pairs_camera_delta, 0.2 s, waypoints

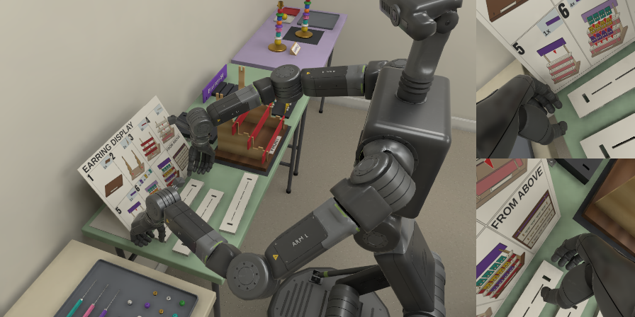R -159 44 1339, -27 93 24, 27 -16 95, 45, tips 16 17 125, 21 77 125, 4 77 126, -13 77 122, -28 79 110. L -247 237 1135, 16 75 64, 91 13 -38, 22, tips 15 -29 124, 21 -66 126, 4 -65 125, -12 -66 121, -28 -68 109. Base. Camera 977, 0 -75 -66

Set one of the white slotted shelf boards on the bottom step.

R: position x=+4 y=+3 z=-3 rotation rx=+0.4 ry=+0.0 rz=+0.1 grip=-1 thumb thumb_x=+0 thumb_y=+0 thumb_z=+0 index index_x=+0 index_y=+0 index_z=+0 middle middle_x=+0 middle_y=+1 middle_z=+0 ring ring_x=+0 ring_y=+0 ring_z=+0 little little_x=+0 little_y=+0 little_z=+0 | L: position x=+6 y=+3 z=-3 rotation rx=-0.1 ry=+0.2 rz=+0.4 grip=-1 thumb thumb_x=+0 thumb_y=+0 thumb_z=+0 index index_x=+0 index_y=+0 index_z=+0 middle middle_x=+0 middle_y=+0 middle_z=+0 ring ring_x=+0 ring_y=+0 ring_z=+0 little little_x=+0 little_y=+0 little_z=+0 | base forward=+0 left=+1 turn_left=+0.0
